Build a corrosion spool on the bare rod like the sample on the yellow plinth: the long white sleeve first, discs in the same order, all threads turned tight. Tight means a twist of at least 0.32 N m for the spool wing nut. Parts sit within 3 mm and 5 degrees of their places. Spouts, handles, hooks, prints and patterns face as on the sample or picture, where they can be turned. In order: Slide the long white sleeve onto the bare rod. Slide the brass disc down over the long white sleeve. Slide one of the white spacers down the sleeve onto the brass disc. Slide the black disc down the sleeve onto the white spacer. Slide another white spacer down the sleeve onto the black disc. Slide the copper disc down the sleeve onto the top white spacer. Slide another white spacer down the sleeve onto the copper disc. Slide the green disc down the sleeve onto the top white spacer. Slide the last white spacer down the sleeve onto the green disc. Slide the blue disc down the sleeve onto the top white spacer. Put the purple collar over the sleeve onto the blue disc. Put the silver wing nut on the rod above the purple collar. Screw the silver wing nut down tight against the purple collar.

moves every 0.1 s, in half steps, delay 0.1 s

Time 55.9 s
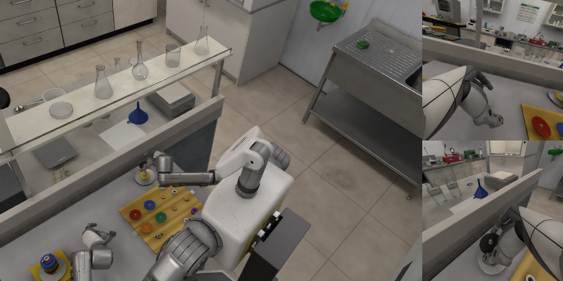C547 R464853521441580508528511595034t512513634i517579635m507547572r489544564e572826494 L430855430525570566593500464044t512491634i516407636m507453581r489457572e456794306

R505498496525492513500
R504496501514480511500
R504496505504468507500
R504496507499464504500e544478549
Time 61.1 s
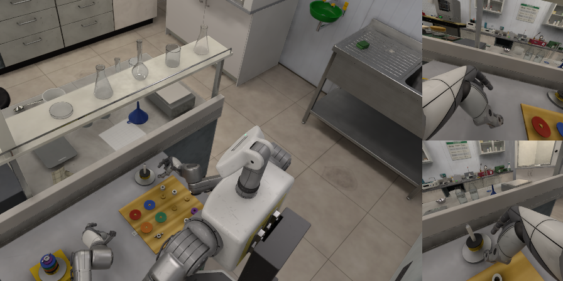C547 R485858516432573496493499600025t514521634i516579636m507547580r489544571e606821502 L430854431525570566593500464044t512491634i516407636m507453581r489457572e456794306

R595504442499498498500t500501500i501492499m500500498r500500498e585490470
R593510441499498498500i500498500m499500500r500500501e582488467
R580524447499498498500t501505500r500500501e569492465
R562540454499498498500t500501500m500500501r500500501e552496464
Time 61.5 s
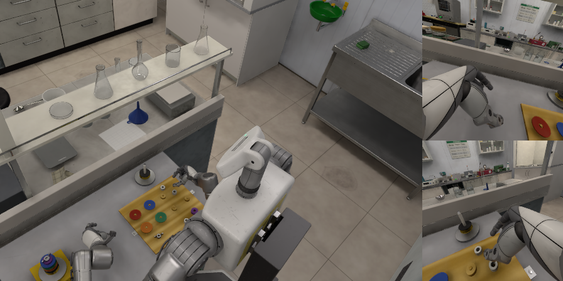C547 R504859504433574495492499600021t514523634i517573635m507547579r489543571e624819496 L430854431525570566593500464044t512491634i516407636m507453581r489457572e456794306

R532544474t500505499i500496499m500500499r500500498e524502474
R507540489t500501500i499501500m500500501r500500499e500506485
R498524499t500501500i500501500m500500501
R498508501t500504500i500497500m500500498r500500499
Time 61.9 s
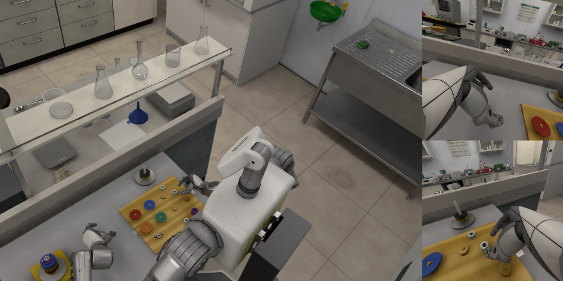C547 R509868499434575495491499600018t515526634i516573635m507547580r489544570e630820490 L430854431525570566593500464044t512491634i516407636m507453581r489457572e456794306

Rt500501500i500501500m500501500r500500501
Rt500505499i500497499m500500499r500500499
R502500499t500499501i500502501m500500502r500500501
R493508498r500500501
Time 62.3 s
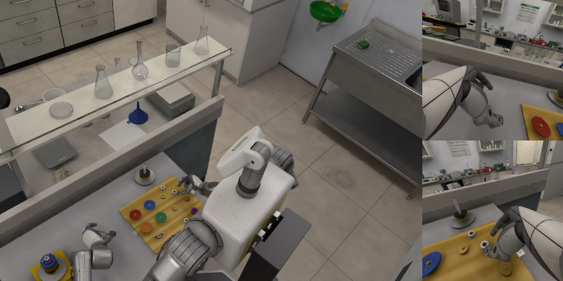C547 R509869499434575495491499600014t515529634i517572634m507547579r489544570e630820490 L430854431525570566593500464044t512491634i516407636m507453581r489457572e456794306

R485516498m500500501
R484520496t500499500
R487518498
R489516497
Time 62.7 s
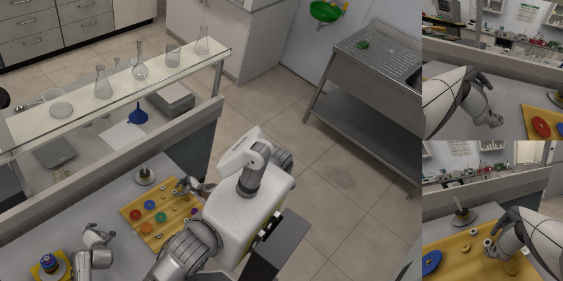C547 R506872499434575495491499600018t515527635i517575636m507547580r489543571e627822489 L430855431525570566593500464044t512491634i516407636m507453581r489457572e456794306

R489512499
R494508500
hold
hold
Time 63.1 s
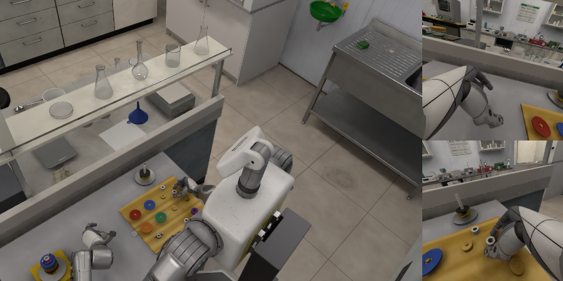C547 R504875499434575495491499600018t515527635i517575636m507547580r489543571e624823488 L430854431525570566593500464044t512491634i516407636m507453581r489457572e456794306

Rt500503500i499497500
Rt501506500i500494500
Rt501506500i500494500
Rt501505500i500493500
Rt501505500i501493500
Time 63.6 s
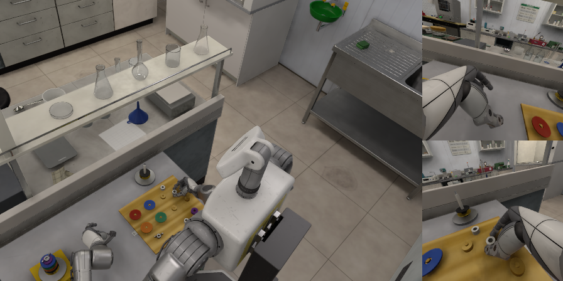C547 R504875499434575495491499600010t515532635i517570636m507547580r489543571e624823488 L430854431525570566593500464044t512491634i516407636m507453581r489457572e456794306

Rt500504499i500495499
Rt501507498i501494498m500500497r500500497
Rt501507498
Rt501510498i501491498m500500496r500500497
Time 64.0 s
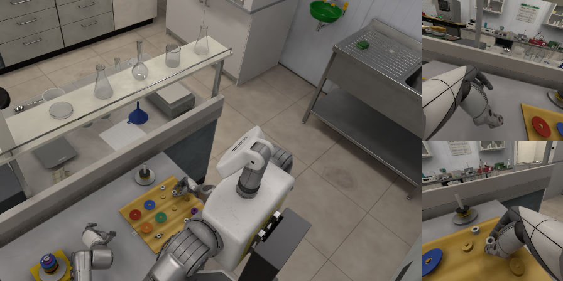C547 R504875499434575495491499600009t515532635i516567636m507547579r489544570e624823488 L430855431525570566593500464044t512491634i516407636m507453581r489457572e456794306

Rt501509498m500500497r500500497
Rt501509498m500500497r500500497
R502496499t501509498m500500497r500501497
R502482499
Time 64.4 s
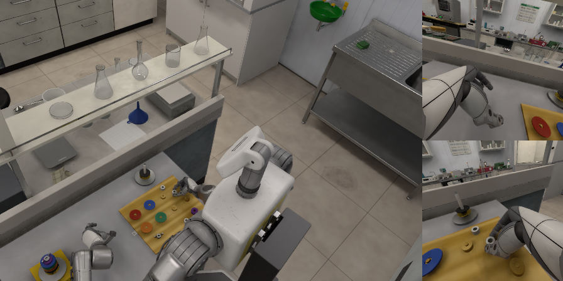C547 R504875499434575495491499600008t516533635i516567636m507547575r489544566e624823488 L430854431525570566593500464044t512491634i516407636m507453581r489457572e456794306

R502464501t501509498m500500497r500501498e500494515
R497450505e496492522
R488444510e488494524
R474440518e475496526
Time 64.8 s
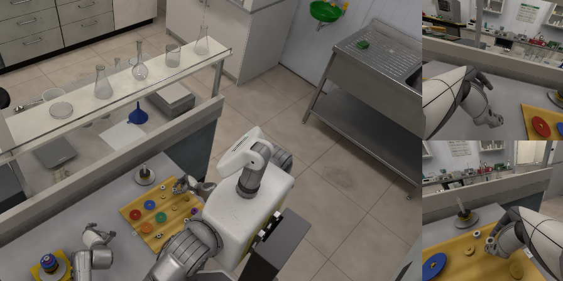C547 R504870499434575495491499600008t516533635i516567636m507548572r489545564e625822490 L430855431525570566593500464044t512491634i516407636m507453581r489457572e456794306

R462438528e462498532
R449436538e445496539
R438436544e434496545
R431442548e426492545
